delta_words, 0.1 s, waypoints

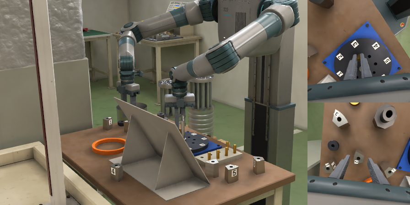R -138 645 2006, 0 100 0, 61 0 -79, 60. L 98 670 1849, 0 100 0, 100 0 2, 11. Base. Camera 725, -1 28 96, 100 3 0

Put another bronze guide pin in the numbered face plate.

R near 1 tipaway 0 L left 1 down 4 tipaway 0 open 15 B500500500
